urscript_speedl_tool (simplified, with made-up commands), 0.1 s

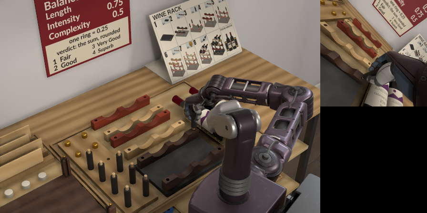R 109 1095 1367, 2 100 -1, -64 2 77, 13, tips 12 25 104, 19 48 104, 5 52 105, -8 36 47, -18 35 43. Base. Camera 1209, 0 61 79, 100 1 0

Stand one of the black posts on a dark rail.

speedl(in_tool([-0.002, -0.002, 0.010, 0.00, 0.00, 0.00]), a=5)
rq_move(255)
set_thumb([0.000, 0.000, 0.000])
set_index([0.000, 0.000, 0.000])
set_middle([0.000, 0.000, 0.000])
set_ring([0.000, 0.000, 0.000])
set_little([0.000, 0.000, 0.000])
set_base([0.000, 0.000, 0.00])
